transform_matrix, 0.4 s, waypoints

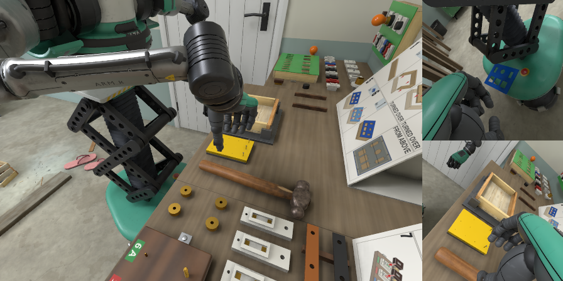R 497 -204 925, -1 5 -100, 1 100 5, 47, tips 15 16 124, 21 77 125, 4 77 125, -13 77 121, -27 80 109. L 213 371 586, 1 0 -100, 26 97 0, 5, tips 17 -32 106, 18 -61 107, 6 -44 74, -9 -40 66, -22 -38 59. Base. Camera 606 -530 1185, -31 72 -62, 92 39 -2
right matrix: -1.000 0.013 -0.008 0.497 0.012 0.999 0.051 -0.204 0.009 0.051 -0.999 0.925; gripper: 0.047; thumb: 0.015 0.016 0.124; index: 0.021 0.077 0.125; middle: 0.004 0.077 0.125; ring: -0.013 0.077 0.121; little: -0.027 0.080 0.109
left matrix: -0.966 0.259 0.008 0.213 0.259 0.966 0.003 0.371 -0.007 0.005 -1.000 0.586; gripper: 0.005; thumb: 0.017 -0.032 0.106; index: 0.018 -0.061 0.107; middle: 0.006 -0.044 0.074; ring: -0.009 -0.040 0.066; little: -0.022 -0.038 0.059
base: 0.000 0.000 0.000

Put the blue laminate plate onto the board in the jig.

right matrix: -1.000 0.013 -0.009 0.498 0.012 0.999 0.051 -0.203 0.009 0.051 -0.999 0.927; thumb: 0.014 0.016 0.124; index: 0.021 0.077 0.126
left matrix: -0.966 0.259 0.001 0.211 0.259 0.966 -0.004 0.371 -0.002 -0.003 -1.000 0.491; gripper: 0.004; index: 0.018 -0.062 0.107; little: -0.021 -0.038 0.059
